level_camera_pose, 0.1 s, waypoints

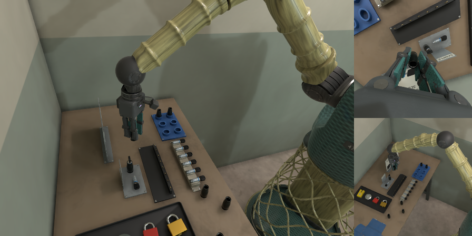R -110 523 578, 0 100 -1, -34 -1 -94, 20. Base. Camera 676, 5 61 79, 100 -9 0
R472631395500600499466499406020 B500500500

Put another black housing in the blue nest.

R484636413500600500442500419000 B499500500
